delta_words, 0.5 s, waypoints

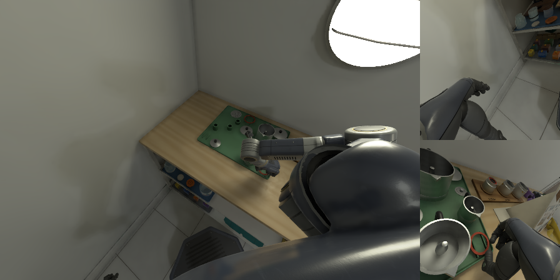R 253 648 316, 0 100 0, 100 0 9, 5, tips 17 32 106, 18 62 108, 6 43 74, -10 40 66, -21 39 60. L -376 860 -126, 0 100 0, 50 0 -87, 96, tips 15 12 123, 21 -106 124, 4 -106 125, -13 -107 122, -28 -104 102. Base. Camera 1493, 0 80 60, 100 0 0

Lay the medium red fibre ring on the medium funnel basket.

R left 8 down 16 away 11 close 1t500500500i500500500m500500500r500500499l500500500 L right 0 B500500500
